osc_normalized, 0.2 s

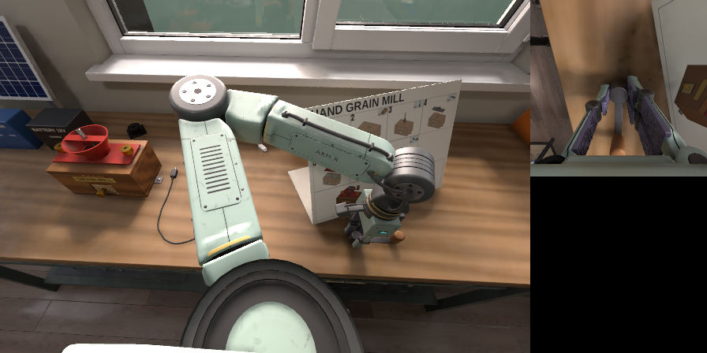R 459 -213 822, 0 0 -100, 100 1 0, 24. Base. Camera 231 4 1342, 61 4 -79, 6 -100 0

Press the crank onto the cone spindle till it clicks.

[0.000, 0.000, 0.000, 0.000, 0.000, 0.000, 0.83, 0.000, 0.000, 0.000]
